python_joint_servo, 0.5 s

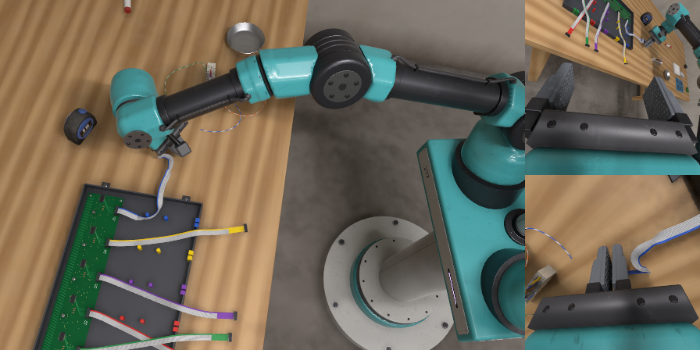R joints -3 69 43 -9 90 51, 766 -217 40, -37 15 -91, 65 75 -14, 5. L joints 21 0 127 81 34 88, 460 312 271, 77 -47 -44, -22 -83 52, 94. Camera 712 246 1010, -13 -37 -92, -99 8 10
right.servo_j([-0.054, 1.207, 0.755, -0.152, 1.578, 0.891])
right.gripper.move(0.005)
left.servo_j([0.361, 0.005, 2.216, 1.417, 0.585, 1.532])
left.gripper.move(0.094)

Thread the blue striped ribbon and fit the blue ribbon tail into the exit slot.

right.servo_j([-0.045, 1.193, 0.783, -0.154, 1.559, 0.882])
right.gripper.move(0.004)
